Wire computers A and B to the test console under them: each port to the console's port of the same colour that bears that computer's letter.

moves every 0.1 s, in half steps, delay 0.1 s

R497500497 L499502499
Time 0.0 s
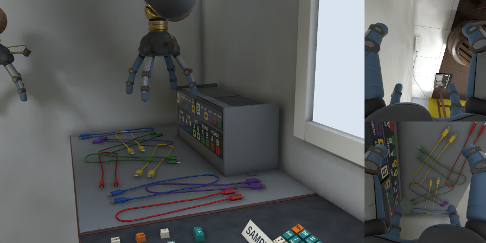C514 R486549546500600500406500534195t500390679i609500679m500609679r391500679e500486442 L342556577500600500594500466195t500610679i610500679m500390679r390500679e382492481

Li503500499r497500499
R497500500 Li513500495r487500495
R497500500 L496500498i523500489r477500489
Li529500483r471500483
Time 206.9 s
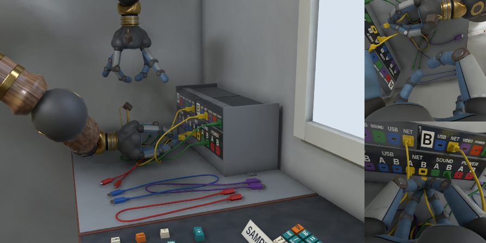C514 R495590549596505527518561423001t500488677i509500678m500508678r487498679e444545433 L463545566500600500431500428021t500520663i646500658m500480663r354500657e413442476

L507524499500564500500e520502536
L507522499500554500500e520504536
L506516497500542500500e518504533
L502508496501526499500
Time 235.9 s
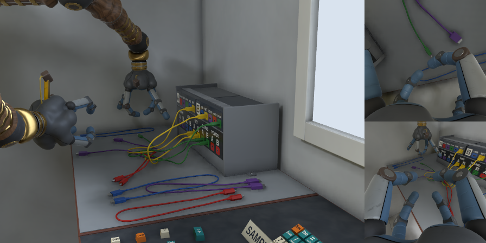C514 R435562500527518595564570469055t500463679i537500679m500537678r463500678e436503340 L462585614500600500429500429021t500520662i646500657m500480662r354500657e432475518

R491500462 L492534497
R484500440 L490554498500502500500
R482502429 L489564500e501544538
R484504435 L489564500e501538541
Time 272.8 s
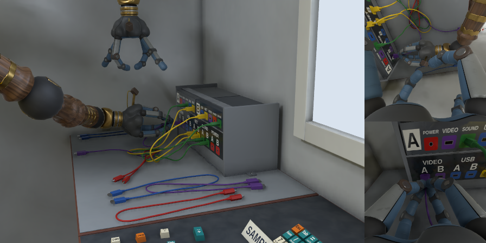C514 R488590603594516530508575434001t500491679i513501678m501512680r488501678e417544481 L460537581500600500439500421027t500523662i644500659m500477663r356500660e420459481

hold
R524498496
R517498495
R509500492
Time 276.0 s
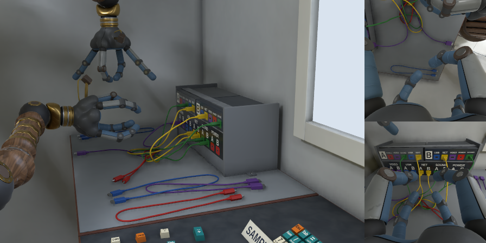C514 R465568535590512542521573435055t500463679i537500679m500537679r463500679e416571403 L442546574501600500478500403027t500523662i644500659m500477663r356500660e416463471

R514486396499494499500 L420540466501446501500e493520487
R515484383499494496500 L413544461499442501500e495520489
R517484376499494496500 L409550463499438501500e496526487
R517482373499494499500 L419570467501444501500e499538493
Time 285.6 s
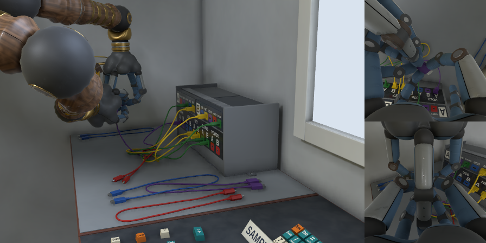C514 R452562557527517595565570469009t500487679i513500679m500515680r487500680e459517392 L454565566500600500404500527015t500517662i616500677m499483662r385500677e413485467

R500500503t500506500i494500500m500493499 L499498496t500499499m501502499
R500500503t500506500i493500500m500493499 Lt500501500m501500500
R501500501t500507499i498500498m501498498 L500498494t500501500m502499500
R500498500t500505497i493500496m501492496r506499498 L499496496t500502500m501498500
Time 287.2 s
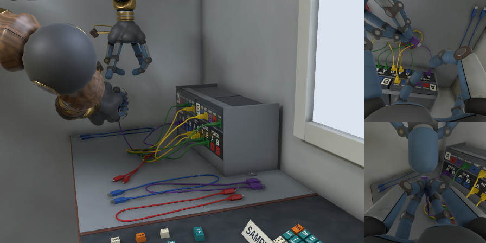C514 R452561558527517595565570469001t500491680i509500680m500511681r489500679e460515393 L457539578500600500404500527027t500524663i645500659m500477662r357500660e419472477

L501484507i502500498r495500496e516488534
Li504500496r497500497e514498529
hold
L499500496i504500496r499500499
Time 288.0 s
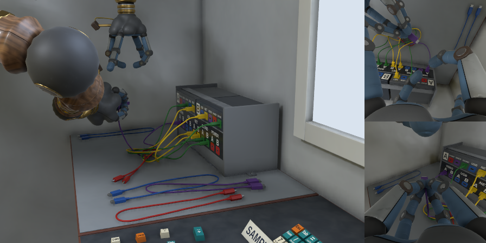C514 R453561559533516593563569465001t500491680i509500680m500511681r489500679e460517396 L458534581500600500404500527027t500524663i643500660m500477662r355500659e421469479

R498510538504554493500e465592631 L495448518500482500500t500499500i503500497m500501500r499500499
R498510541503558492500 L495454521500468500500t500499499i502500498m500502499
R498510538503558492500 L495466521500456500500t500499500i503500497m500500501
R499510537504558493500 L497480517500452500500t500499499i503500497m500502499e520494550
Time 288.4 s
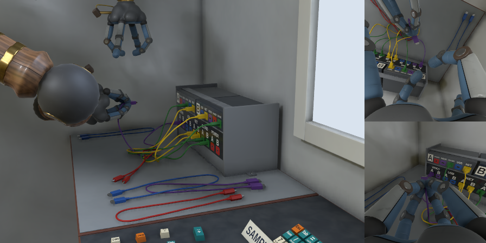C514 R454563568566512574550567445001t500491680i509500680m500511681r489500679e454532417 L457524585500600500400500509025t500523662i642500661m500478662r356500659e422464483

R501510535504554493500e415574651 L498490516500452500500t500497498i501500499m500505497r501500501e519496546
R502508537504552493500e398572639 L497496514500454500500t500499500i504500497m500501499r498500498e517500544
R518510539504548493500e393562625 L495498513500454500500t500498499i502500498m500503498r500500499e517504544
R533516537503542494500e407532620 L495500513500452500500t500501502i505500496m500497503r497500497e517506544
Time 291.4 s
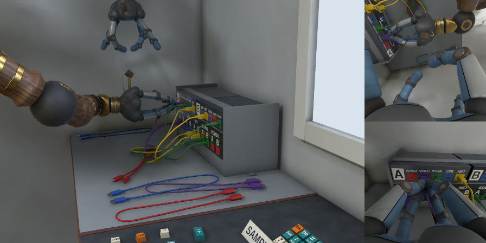C514 R491569590597505525515567428001t500491680i509500680m500511681r489500679e429545467 L456522595501600500435500424023t500522663i646500658m500479662r356500659e426467492

R518498499520500506500t500523485i468500477m500467477r530500479
R518498499504498502500m500466476
R520500498485498495500r530500479
R514500497475500491500t500523485
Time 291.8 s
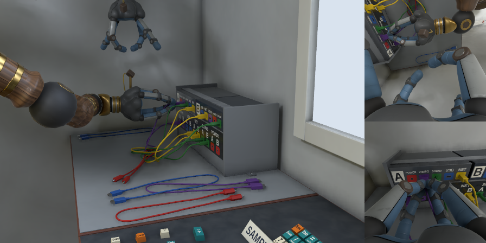C514 R491569590597505525514573433000t500492680i509501680m501511680r489500679e429546467 L456522595501600500435500424023t500522663i646500658m500479662r356500659e426467492

R514500497475502491500i468499477
R517500498494500497500
R518500496514500506500
R520498498514500506500
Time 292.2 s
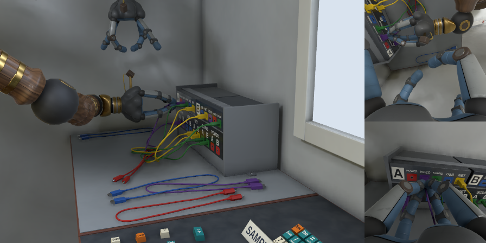C514 R492569590597504525517562424000t500491680i508501680m500510680r489500679e430544468 L456522595501600500435500424023t500522663i646500658m500479662r356500659e426467492

hold
R520500498
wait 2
R526500498
R530500499
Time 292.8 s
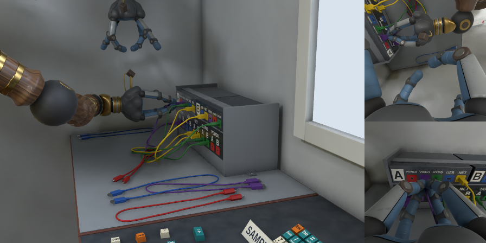C514 R492569590597505526516567428000t500491680i508501680m501510680r489500679e429545467 L456522595501600500435500424023t500522663i646500658m500479662r356500659e426467492

R534498501
R537498501
hold
R537500501
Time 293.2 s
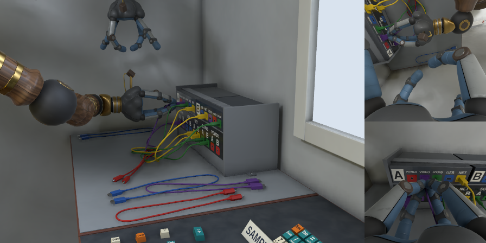C514 R492569590597505525516567428000t500492680i508501680m501510680r489500679e429545468 L455521595501600500435501424023t500522663i646500658m500479662r356500659e426467492

hold
hold
R527500499
R518500496
R519500493494494497500
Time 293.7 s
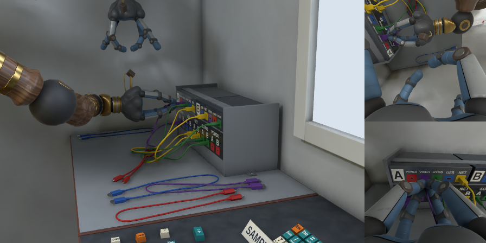C514 R492569590597505525516567428000t500492680i508501680m501510680r489500679e429545468 L456522595501600500435500424023t500522663i646500658m500479662r356500659e426467492

R520500492490490498500
R521496493498496504500
R523494498510504510500
R521496502513510510500
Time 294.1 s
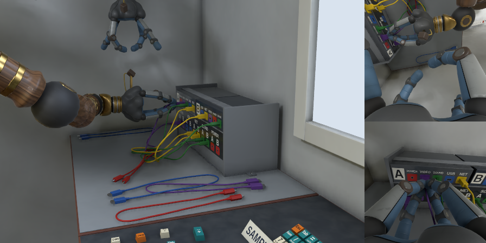C514 R492569590596506529518565426000t500491680i508501680m500510680r489500679e431545465 L456522595501600500435500424023t500522663i646500658m500479662r356500659e426467492

R523498503513512505500
R523502503506508494500
R524506502496504487500
R527506499489498486500
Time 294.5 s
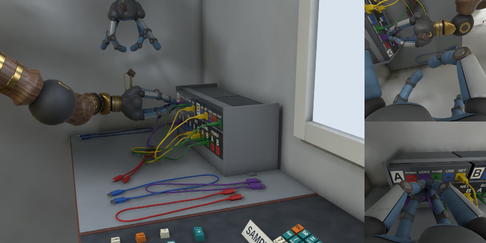C514 R492569591597505523513570430000t500492680i508501680m501510680r489500679e428545469 L456522595501600500435501424023t500522663i646500658m500479662r356500659e426467492

R530506496485494487500
R533500496493496498500
R535494499504498510500
R535496499504500510500
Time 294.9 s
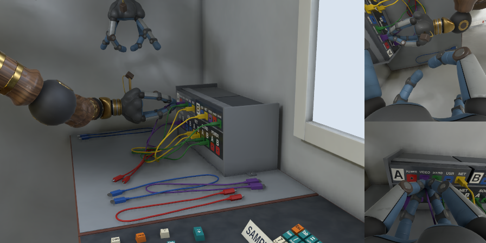C514 R492569590597502525518566427000t500491680i508500680m501510680r489500679e429545468 L456522595501600500435501424023t500522663i646500658m500479662r356500659e426467492

hold
hold
R527498496
R519498493501500501500
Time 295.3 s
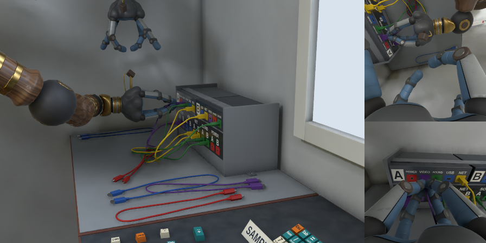C514 R492569590597505525516567428000t500491680i508500680m501510680r489500679e429545468 L456522595501600500435501424023t500522663i646500658m500479662r356500659e426467492

R510498493
R503498489t500523485m499468478
R502498490t500515489i478500484m499478484r521500486
R502498490t500499496i498500494m499497494r503500495
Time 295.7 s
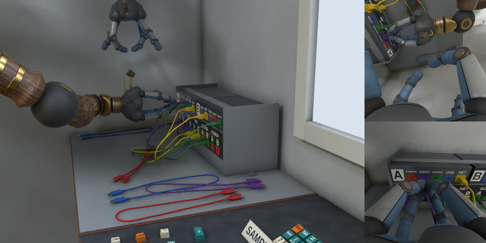C514 R492569590596505526516568428000t500491680i508500680m501510680r489500679e430546467 L457522595500600500435500424023t500522663i646500658m500479662r356500659e426467492

R500498492t500487499i512500498m499511498r490500499
R497498491t500487500i514500500m499513500r488501501
Rt500488501i515500502m499514502r488502502
R493500496t500496500i507500501m500506501r495501501
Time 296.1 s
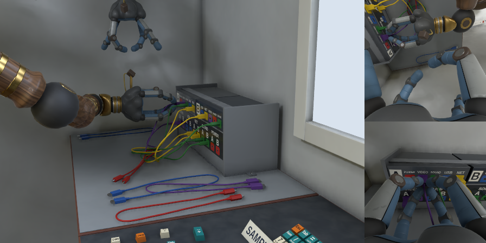C514 R492569589597505525515568428021t500479679i519500678m500519678r480500678e430546466 L456522595501600500435500424023t500522663i646500658m500479662r356500659e426466492

R480502491i502500501
R465500487t500501500m500499500r501500500
R451500481
R437498475i499500500
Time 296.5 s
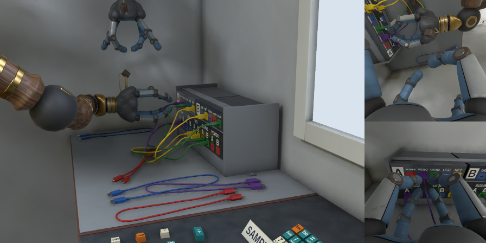C514 R487568588597505526515568428026t500477679i523500679m500523678r477500679e429547465 L456522595500600500435500424023t500522663i646500658m500479662r356500659e426466492

R420494469
R409490460t500497500i503500500m500503500r497500500e484514504
R418488435501498499500t500491500i509500500m500509500r491500500
R443488408501496499500t500486500i514500500m500514500r486500500 L497502497
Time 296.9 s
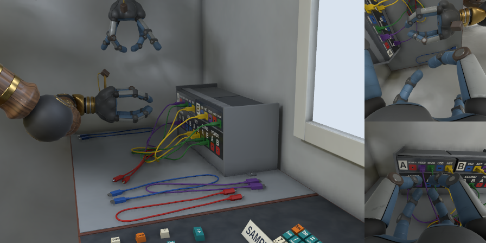C514 R469567580596506527516568428028t500476679i524500679m500523678r476500679e427552460 L456522595500600500435500424023t500522663i646500658m500479662r356500659e426467492

R475490393500494500500e521516424 L493512493500502500500
R499492392500494500500e531502417 L486524491500506500500
R511494393500494500500e527500413 L478538491499510499500
R512496394500494500500m500502500 L468554489497512500500
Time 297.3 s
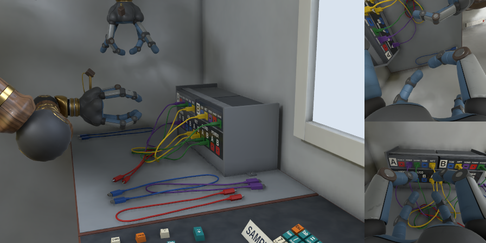C514 R464564559595506532519568429053t500463679i536500679m500536678r463500679e432557439 L454525594501600500433500426023t500522663i646500658m500479662r356500659e426468491

R512494394500494500500 L458568485496514498500
R512494391501494501500 L449580482497516497500e505536511
R512492389501492501500 L445590480497518497500e505538511
R514492384501492501500 L444596479494522497500
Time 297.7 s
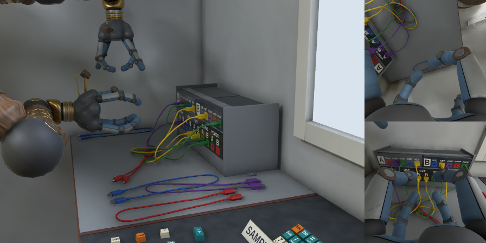C514 R466563536592507538523569431055t500463679i537500679m500537678r463500679e437556413 L445541592502600497425499434023t500522663i646500658m500479662r356500659e425474488

R515492380500492500500 L441600479494522497500
R515494377500492500500 L438604479496522498500
R514494373501492501500 L437608477497522497500e502560520
R515492372501492501500 L437608477496524496500e502560523
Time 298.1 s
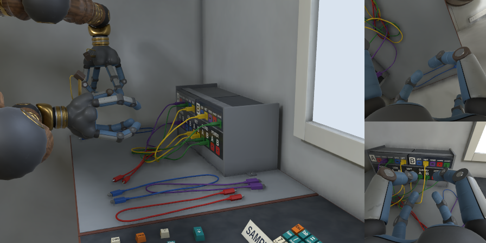C514 R468561511589508545527569433055t500463679i537500679m500537678r463500679e440545383 L432564587503600492414499448023t500522663i646500658m500479662r356500659e424486486

R520492373501492501500 L437604477494524497500e502564528
R527494375500492500500 L441596479494520497500e501566530
R534492376500492500500 L449584482496518498500e501556530
R542490379 L461564485499514499500
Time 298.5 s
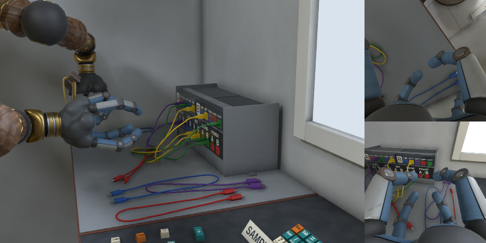C514 R472559484586508551531570436055t500463679i537500679m500537678r463500679e437526353 L419586583504599487407499464023t500522663i646500658m500479662r356500659e422498486

R551490382501496501500 L473546490499508499500
R558488389 L486536494499504499500
R563488392 L494532497
R561490405e463436453 L500530497
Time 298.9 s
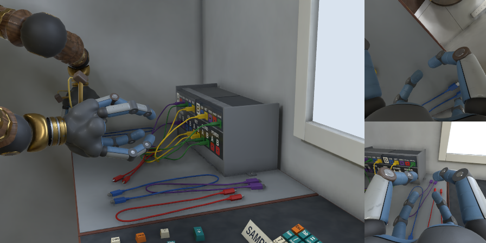C514 R483556460584508553532571437055t500463679i537500679m500537678r463500679e428502331 L414596581505599486405500469023t500522663i646500658m500479662r356500659e420506487

R554490418e463458464 L500528497
R542492437e478468477 L499524499
R528496457e483492488 L500520497
R516498476e490504493 L506514486r498500498
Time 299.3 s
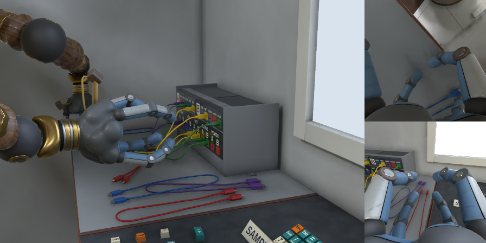C514 R494554444584509553532571437055t500463679i537500679m500537678r463500679e417490321 L414602581504599486405500469023t500522663i646500658m500479662r356500659e420509487

Re506504503 L511506471r498500498
L518502458r498500498
R497502497500500500500 L524502455
L528502457e499488490
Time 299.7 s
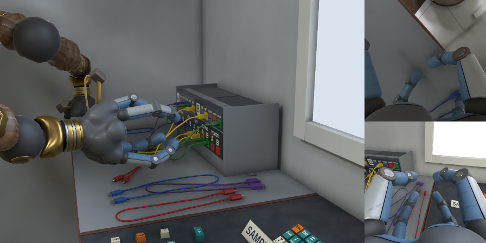C514 R495554443584509553532571437055t500463679i537500679m500537678r463500679e414491319 L416603577504599487405500469023t500522663i646500658m500479662r353500657e417508482

L531500460e502484493
L536500465
L539500471
L534488478
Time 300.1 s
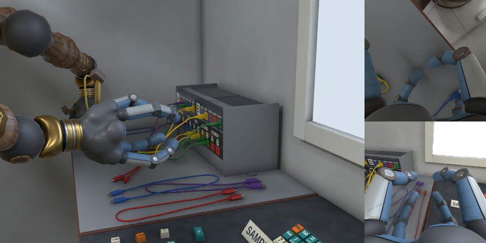C514 R495554442584509553532571437055t500463679i537500679m500537678r463500679e414491319 L423603568504599486405500469023t500522663i646500658m500479662r353500656e415505475

L524472485r499499499
L513460490r500499500
R499502496 L503460494
L499474499
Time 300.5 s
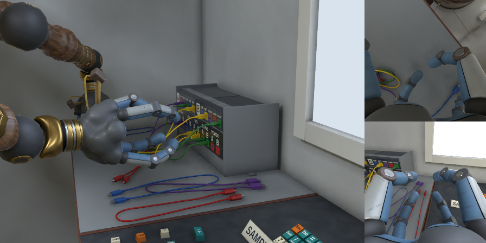C514 R495554443584509553532571437055t500463679i537500679m500537678r463500679e414491319 L429596565504599486405500469023t500522663i646500658m500479662r354500658e414501472

Lr500501499
hold
Lr498500498
Lr495500496
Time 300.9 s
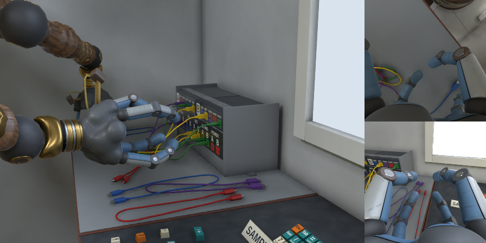C514 R495554442584509553532571437055t500463679i537500679m500537678r463500679e414491319 L429594565504599486405500469023t500522663i646500658m500479662r358500661e414499472

L497498508501506501500r495500496e516504529
L494494525504512502500r498500498e520510541
L492488549506520500500e524520551
L489482569508530500500r499500499e527530566
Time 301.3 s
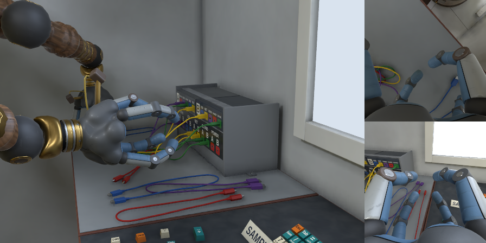C514 R495554442584509553532571437055t500463679i537500679m500537678r463500679e414491319 L428593570503599487403500475023t500522663i646500658m500479662r355500659e415499474

L483478589511538500500e529536580
L479476603513544499500e531538590
L482476600513542499500e528534590
L484478587511536500500
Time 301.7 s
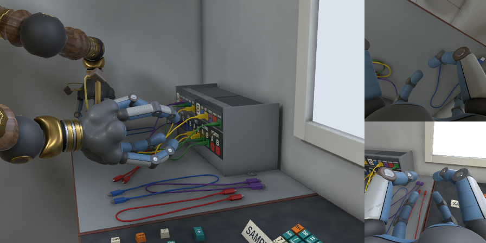C514 R495554443584509553532571437055t500463679i537500679m500537678r463500679e414491319 L425588591501600494400501505023t500522663i646500658m500479662r355500659e420506486

L486484563508528500500
L491488542507518499500
L495494521506510500500
hold
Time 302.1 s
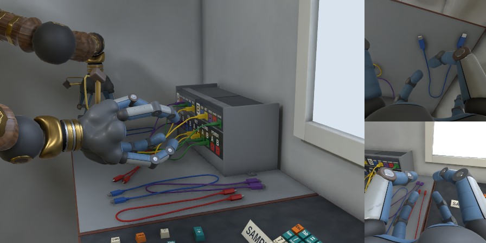C514 R495554442584509553532571437055t500463679i537500679m500537678r463500679e414491319 L422585604500600500403500524023t500522663i646500658m500479662r355500659e423511497

L500500497
hold
hold
L496508493500506500500
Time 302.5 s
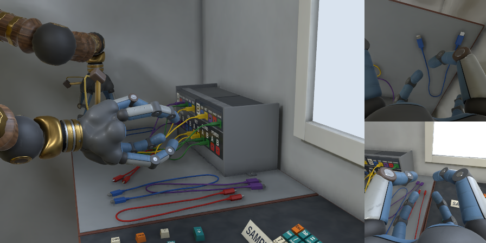C514 R495554442584509553532571437055t500463679i537500679m500537678r463500679e414491319 L422585604500600500403500525023t500522663i646500658m500479662r355500659e423511497

L493520487500516500500
L488534481500530500500e493528507
L484548474501544499500e484540501
L482554470501550499500
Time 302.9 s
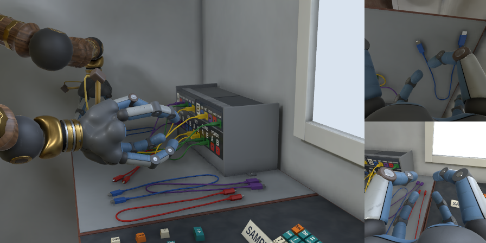C514 R495554442584509553532571437055t500463679i537500679m500537678r463500679e414491319 L421590602500600500409500541023t500522663i646500658m500479662r355500659e421514495

L482554470500550500500
L484546477500540500500
L488536484500528500500
L495526489499516499500
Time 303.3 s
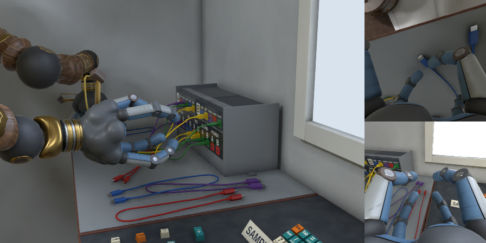C514 R495554442584509553532571437055t500463679i537500679m500537678r463500679e414491319 L417601597500600501428500569023t500522663i646500658m500479662r355500659e414525490

L497520494e504510521
L499518496e507506521
L499518496500500500500t500498500m500501500r499500499e504508521
L500514497t500495500m500505500e504508521
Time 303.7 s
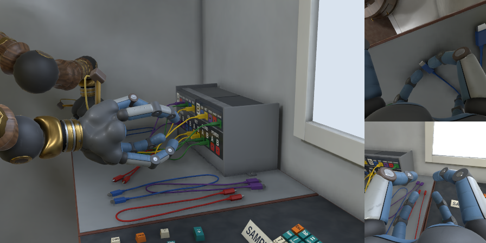C514 R495554442584509553532571437055t500463679i537500679m500537678r463500679e414491319 L417606596500600500431500572023t500522663i646500658m500479662r355500659e412528489

L500508497t500495500
L500506497t500495500m500505500r498500498
Lt500495500m500505500
L500508497t500499500m500502499
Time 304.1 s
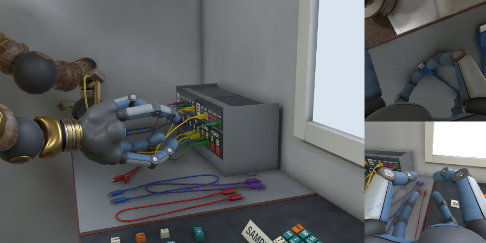C514 R495554442584509553532571437055t500463679i537500679m500537678r463500679e414491319 L417607596500600500431500573014t500516662i646500658m500483663r356500659e412529489

Lt500493495i496500504m500512492r501500501
Lt500487490i493500506m500521484r504500504
L500506497t500484488i493500506m500524481r508500507
L500496497i492500506r510500508
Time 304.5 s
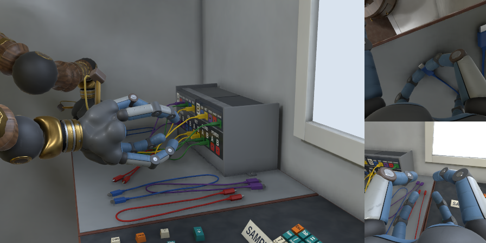C514 R495554442584509553532571437055t500463679i537500679m500537678r463500679e414491319 L417607596501600500431500573010t500515661i641500662m500485661r356500659e411529489

L500484497i492500506r509500507
L497476497i492500506r508500507
L497472497i492500505r508500506
L499464499i492500505r508500505e518486522
